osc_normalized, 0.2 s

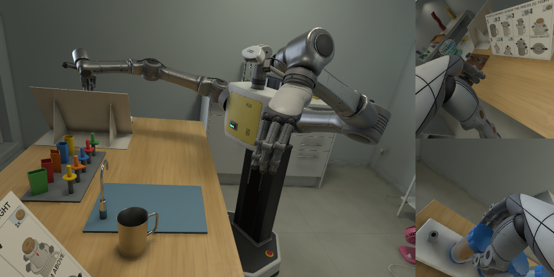R 657 -697 175, 0 0 -100, -52 -86 1, 54, tips 13 16 134, 27 85 136, 7 86 136, -11 46 60. L 609 570 366, 0 0 -100, -91 -42 0, 104, tips 9 10 133, 25 -112 135, 6 -113 135, -11 -113 131. Base. Camera 1035 897 601, -57 -72 -39, -81 58 10

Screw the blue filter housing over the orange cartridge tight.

[-0.004, 0.004, 0.000, 0.004, 0.004, 0.343, -0.29, -0.004, -0.029, 0.000, -0.006, 0.048, -0.003, 0.000, 0.039, -0.003, 0.000, -0.005, 0.030, 0.002, 0.003, -0.002, 0.000, 0.000, 0.000, -1.00, 0.000, 0.000, 0.000, 0.000, 0.000, 0.000, 0.000, 0.000, 0.000, 0.000, 0.000, 0.000, 0.000, 0.000, 0.000]
